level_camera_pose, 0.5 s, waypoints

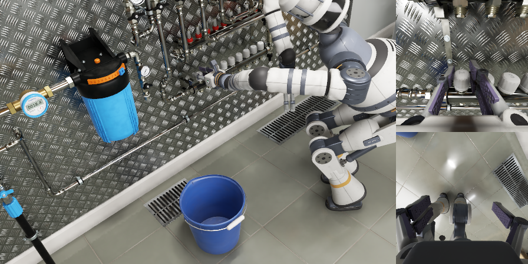R 286 1011 1371, 6 100 0, 11 0 99, 120. L -100 898 1507, -62 18 76, 78 0 63, 31. Camera 1498, -7 64 77, 99 12 0
R571753593506600500511500599120 L475725627438518576578500563031

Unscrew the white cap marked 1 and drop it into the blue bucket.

L475721626438518576578500563026
